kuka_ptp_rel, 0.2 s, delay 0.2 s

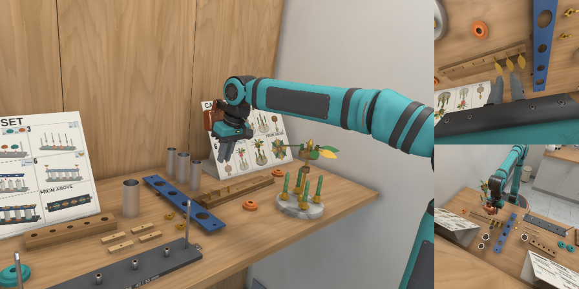R joints 7 -7 100 -1 74 4, 634 -74 151, 22 -5 -97, 19 98 -1, 16. Camera 56 700 517, 59 -74 -32, -77 -64 8

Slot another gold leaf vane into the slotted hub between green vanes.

PTP_REL {A1 0.02, A2 0.17, A3 1.88, A4 0.01, A5 -2.05, A6 -0.03}
